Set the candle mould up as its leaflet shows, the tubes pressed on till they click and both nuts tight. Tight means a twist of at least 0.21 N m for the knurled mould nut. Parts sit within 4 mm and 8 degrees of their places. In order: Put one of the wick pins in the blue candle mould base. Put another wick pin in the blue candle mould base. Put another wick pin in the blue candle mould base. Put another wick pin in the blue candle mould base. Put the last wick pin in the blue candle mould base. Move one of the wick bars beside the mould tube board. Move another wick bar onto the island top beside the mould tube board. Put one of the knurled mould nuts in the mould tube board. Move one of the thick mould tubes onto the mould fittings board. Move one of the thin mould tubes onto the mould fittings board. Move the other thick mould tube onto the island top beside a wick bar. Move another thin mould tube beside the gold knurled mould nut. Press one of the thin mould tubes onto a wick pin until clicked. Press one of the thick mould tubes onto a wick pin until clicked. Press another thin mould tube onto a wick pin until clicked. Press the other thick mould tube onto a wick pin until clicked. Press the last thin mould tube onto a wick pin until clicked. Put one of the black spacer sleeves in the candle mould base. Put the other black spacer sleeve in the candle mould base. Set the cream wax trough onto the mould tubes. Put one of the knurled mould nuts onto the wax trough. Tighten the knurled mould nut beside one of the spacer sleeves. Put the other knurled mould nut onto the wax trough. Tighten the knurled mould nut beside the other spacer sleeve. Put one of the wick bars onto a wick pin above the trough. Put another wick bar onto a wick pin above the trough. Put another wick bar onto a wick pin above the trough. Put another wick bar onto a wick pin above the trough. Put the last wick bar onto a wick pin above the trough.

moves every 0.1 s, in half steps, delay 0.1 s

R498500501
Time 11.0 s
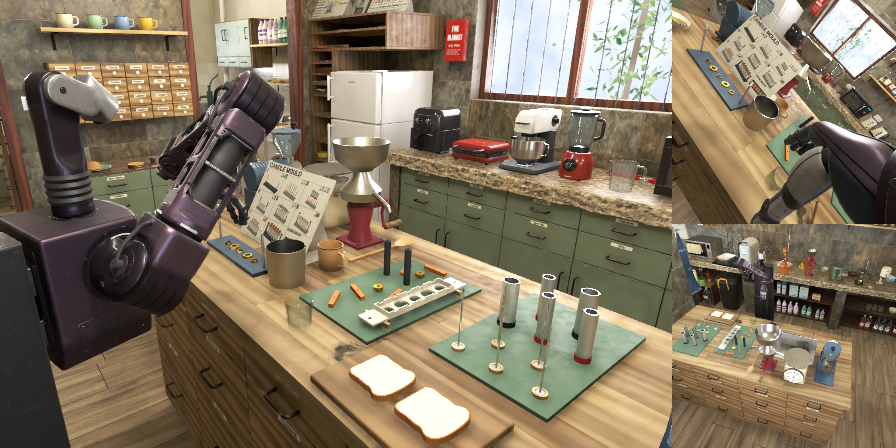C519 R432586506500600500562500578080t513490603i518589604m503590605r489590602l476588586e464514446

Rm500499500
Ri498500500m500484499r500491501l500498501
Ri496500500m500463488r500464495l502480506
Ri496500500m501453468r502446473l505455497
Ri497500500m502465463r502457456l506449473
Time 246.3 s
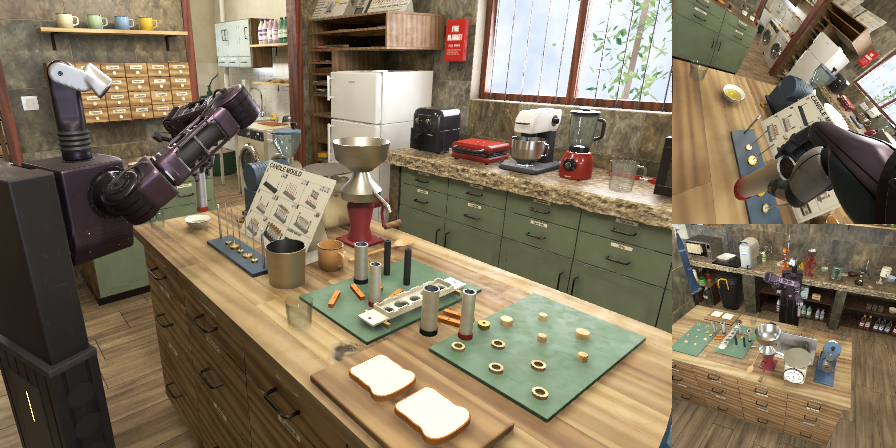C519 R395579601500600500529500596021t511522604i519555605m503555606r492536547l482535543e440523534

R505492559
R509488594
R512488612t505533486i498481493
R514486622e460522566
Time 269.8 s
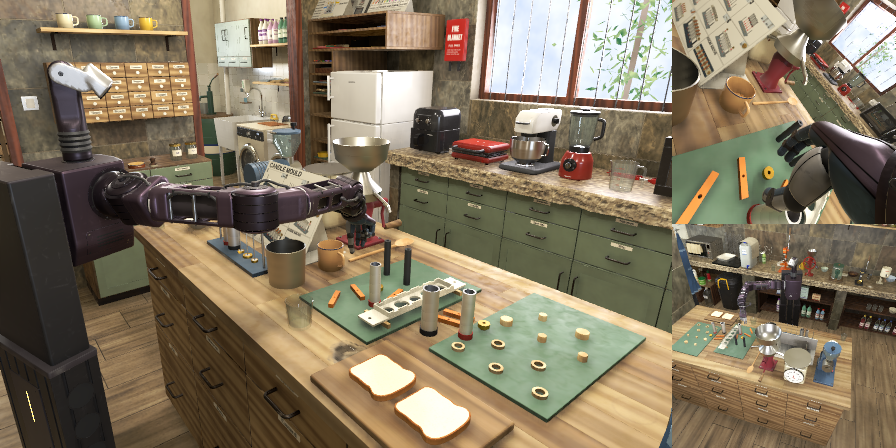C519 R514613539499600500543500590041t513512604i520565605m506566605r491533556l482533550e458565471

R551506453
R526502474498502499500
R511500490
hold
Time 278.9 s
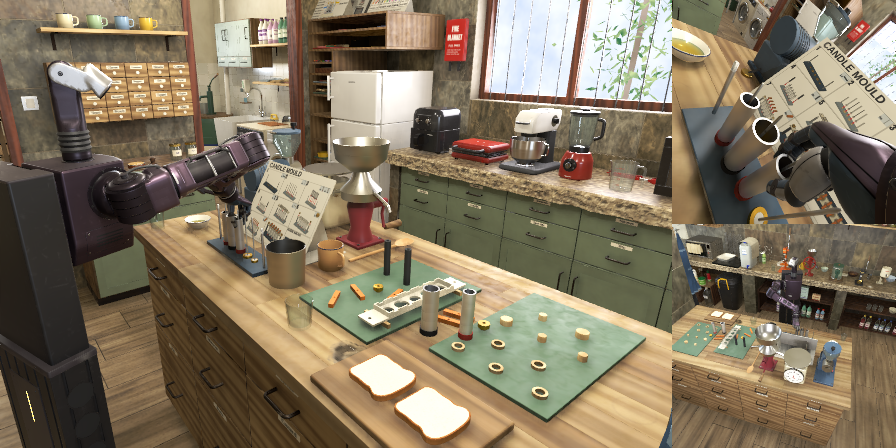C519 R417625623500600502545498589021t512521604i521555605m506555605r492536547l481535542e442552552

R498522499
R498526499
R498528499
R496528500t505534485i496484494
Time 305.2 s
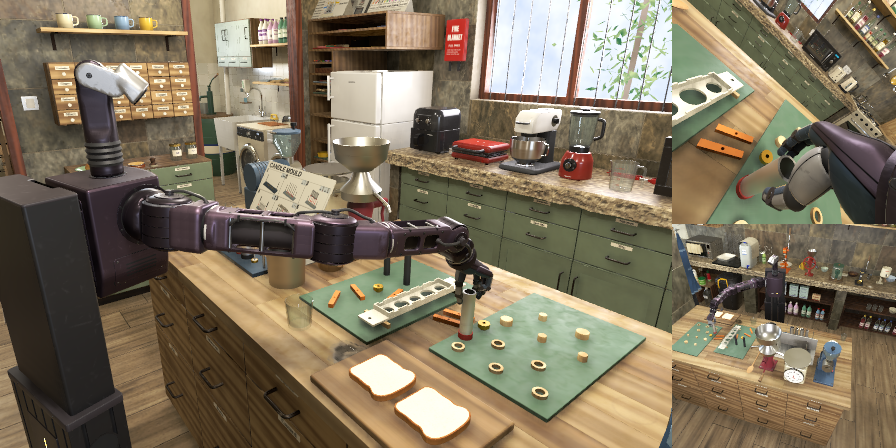C519 R575626493499600500584501555040t513513604i520566605m506566605r492534555l482533550e496573451

R496498501
Rt500505500i500495500m500495500
hold
Rt500505500i500495500m500495500
Rt500504500i500495500m500495500
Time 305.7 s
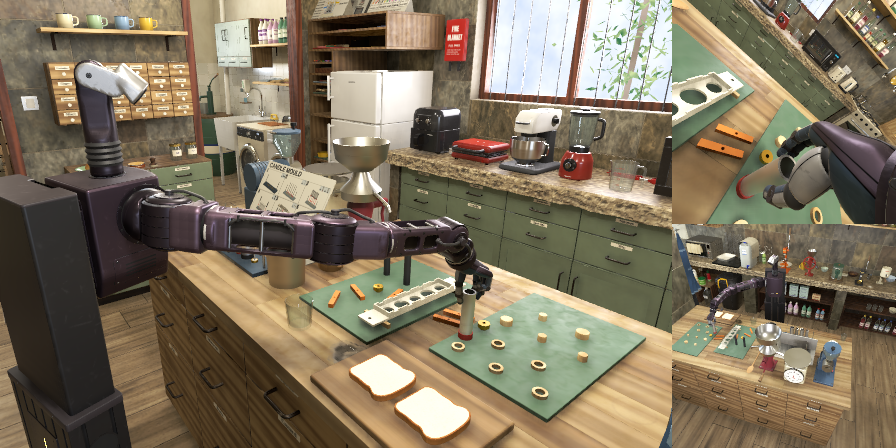C519 R574626493500600500584501555033t513516604i520562605m506562605r492534555l482533550e496573451

Rt500504500i500496500m500495500
Rt500504500i500495500m500495500
Rt500499500i500495500m499500500
Rt500501500i500499500m500499500
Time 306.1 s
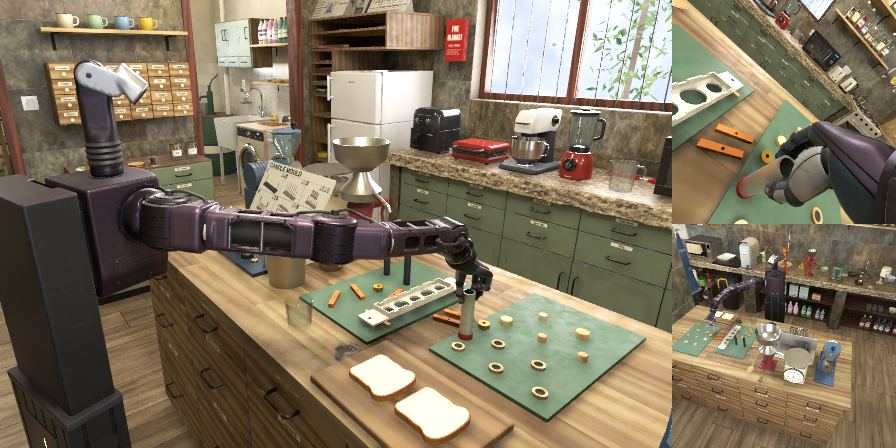C519 R574626493500600500584501555025t513519605i520557605m506558605r492534555l482533550e496573451

Rt501514497i499495499m500494498r500500499l500500499
Rt502528490i499490496m500488495r500500497l500500498
Rt502526491i499489496m499488495l501500498
Rt502525491i498487496m499486495l501501498
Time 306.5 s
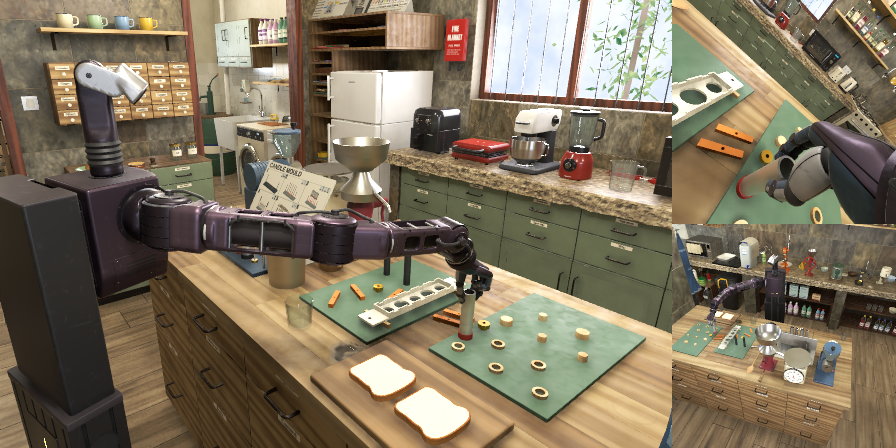C519 R574626493500600500584501555022t513521604i520556605m506557605r492534554l482533549e496573451

Rm499485494r500500498l501501498
Rt502525491r500500498
Rt502527490i498487496r500500498l500500498
Ri499486495r500500498l500500498
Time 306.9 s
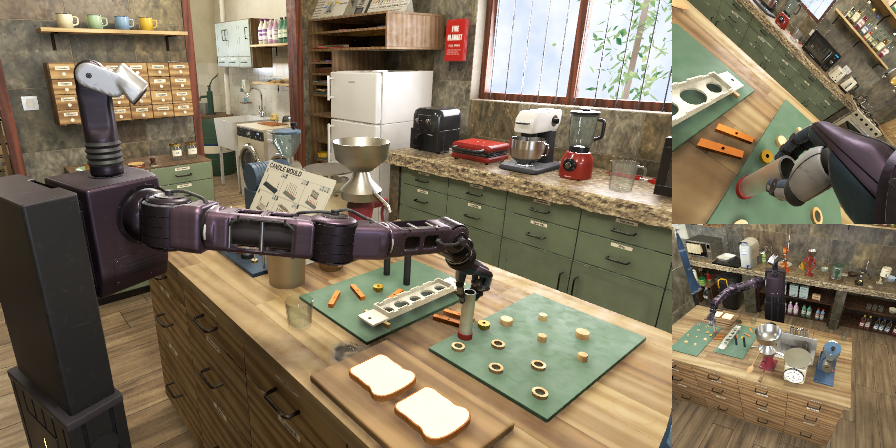C519 R574626493500600500584501555022t513522604i519555605m505557605r492534551l483534546e496573451

Rt503528489m500485494r500500498
R496494501t503529488r500500498l500500498
R496472501m500484493r500501498
R496446501t503530487i497486495l500501499e499470491
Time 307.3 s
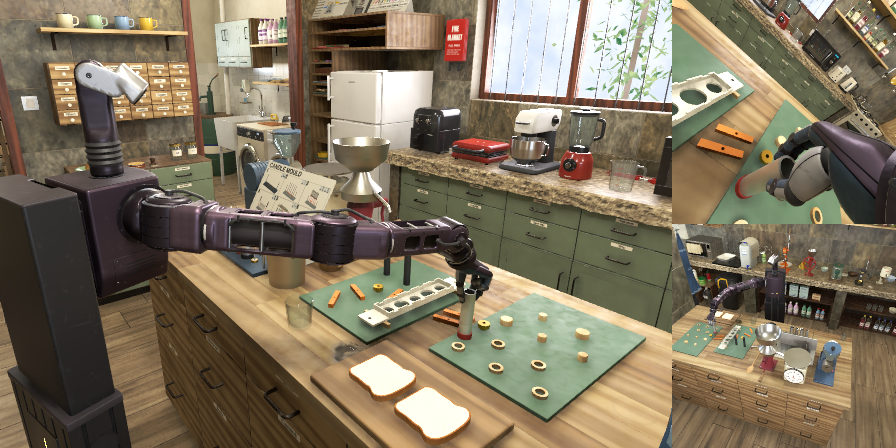C519 R574626493499600500584501555021t513522604i521555605m506557605r492534549l482534544e496573451

R496418501t503531487i497485495m499483493
R496400501r499501499
R496388501t504533485i497483494m498482492
R496386499
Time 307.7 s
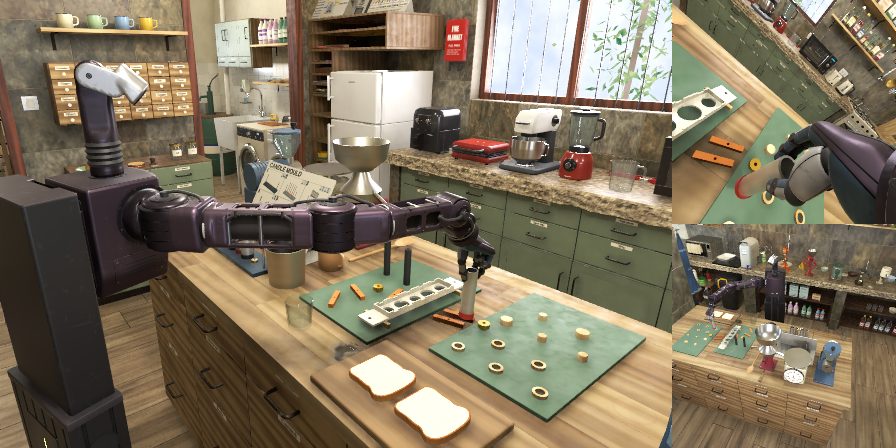C519 R574610493500600500584500555021t513522604i520555605m506557605r491535547l482535543e496566450

R496390501501500498500
R494398500
R494420500
R496440501
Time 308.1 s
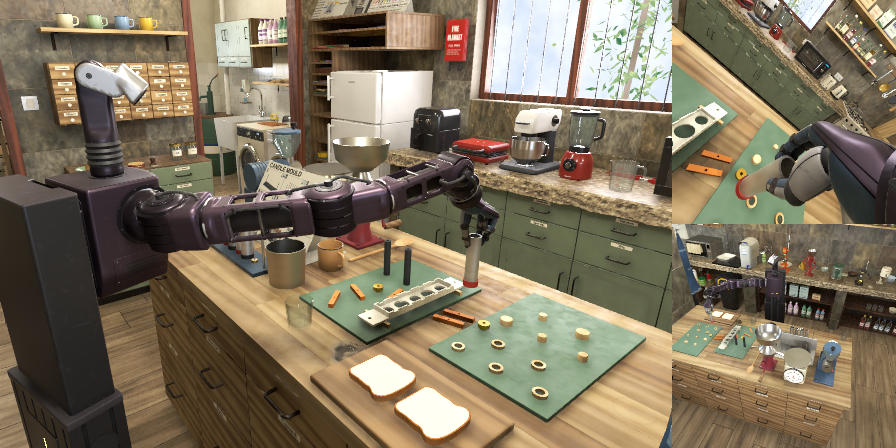C519 R574589493500600500584499555021t514522604i519555605m505557605r491536547l482535543e495559452

R497466501
R496486501
hold
hold
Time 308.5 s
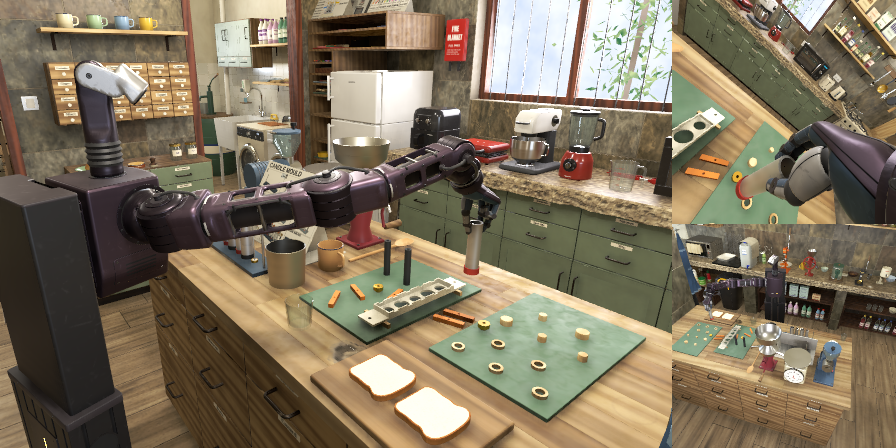C519 R574584493500600500584500555021t514522604i519555605m505557605r491536547l482535543e495555455

hold
B501503504
B505513518
B510526535
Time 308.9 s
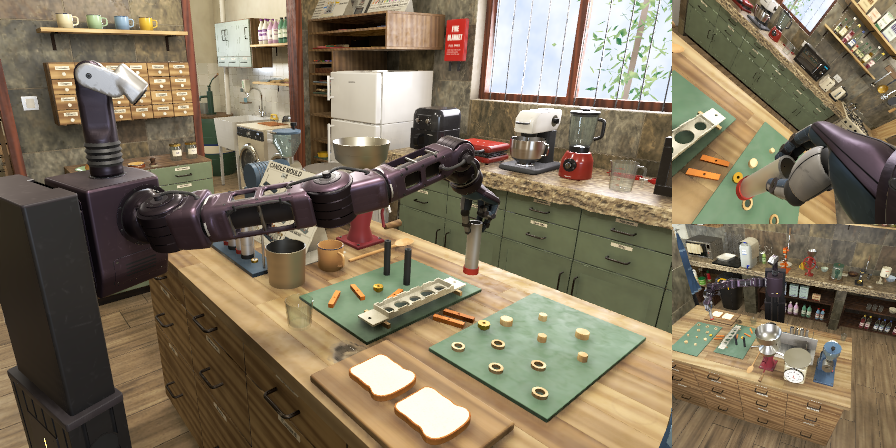C519 R574584495500600500583500555021t514522604i519555605m505557605r491536547l482535543e495555455

Rt502533485 B514537551
B517543560
B517546564
B516542558
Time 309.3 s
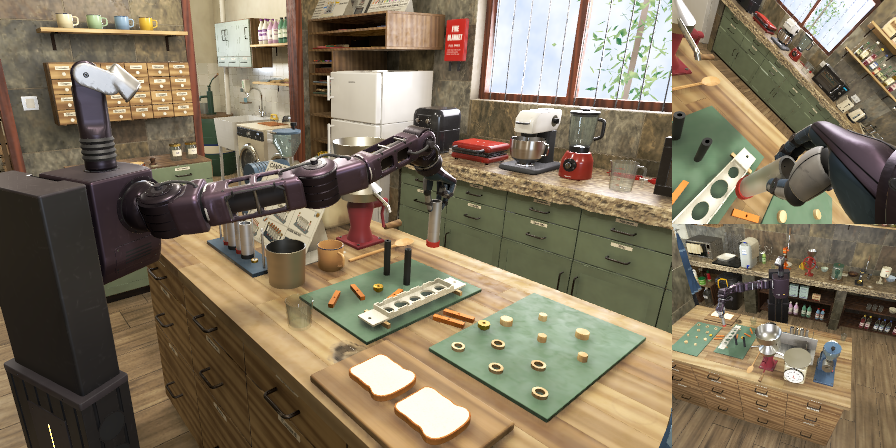C519 R558583541500600500574500568021t513522604i519555605m505557605r491536547l482535543e488555484

B513535548
B508522531
B503509513
hold
